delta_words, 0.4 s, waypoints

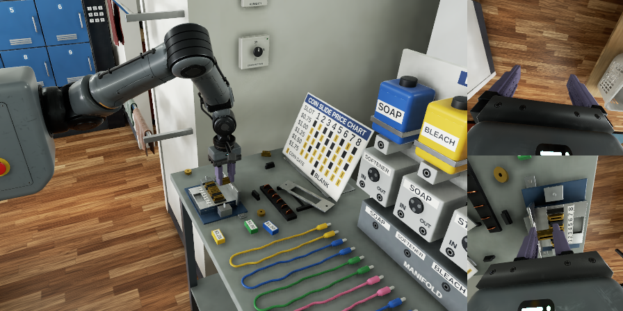R -32 686 1008, 0 100 0, -90 0 -44, 31. L -870 752 1265, 0 100 0, -93 0 -37, 94. Base. Camera 786, 0 51 86, 100 1 0

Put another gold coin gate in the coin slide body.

R left 14 down 28 near 36 cw 2 close 10 L right 0 B500500500
